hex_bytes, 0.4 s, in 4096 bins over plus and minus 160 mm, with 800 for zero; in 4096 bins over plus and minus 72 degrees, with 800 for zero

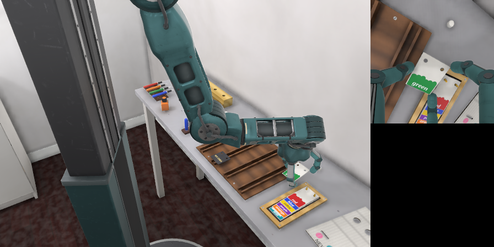R 321 704 689, 27 96 6, 47 -7 -88, 70, tips 0 -43 153, 38 22 152, -38 22 152. Base. Camera 752, -3 58 81, 100 5 0

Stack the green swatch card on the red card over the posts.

6B5A2084B84D6FC7FC89E800800800800800800800800800800800800
